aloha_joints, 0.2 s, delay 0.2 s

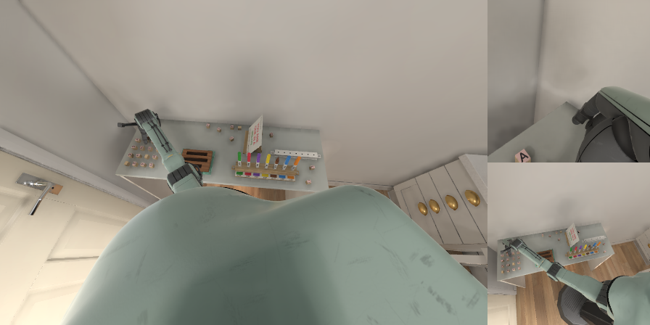R joints -4 40 59 4 -54 28, 867 111 55, 14 36 -92, 95 -30 3, 82, tips 20 -13 147, 20 125 149, 8 52 90, -13 49 80. Torso joints 664. Base. Head -33 62. Camera 84 -35 775, 39 -25 -88, -54 -84 0
[-0.075, 0.698, 1.021, 0.072, -0.951, 0.491, 0.71, 0.020, -0.013, 0.147, 0.020, 0.125, 0.149, 0.008, 0.052, 0.090, -0.013, 0.049, 0.080, 0.664, 0.000, 0.000, 0.000, -0.576, 1.084]

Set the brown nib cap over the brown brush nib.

[-0.074, 0.700, 1.018, 0.077, -0.949, 0.467, 0.54, 0.020, 0.004, 0.148, 0.020, 0.115, 0.150, 0.008, 0.052, 0.090, -0.013, 0.049, 0.080, 0.664, 0.000, 0.000, 0.000, -0.575, 1.084]
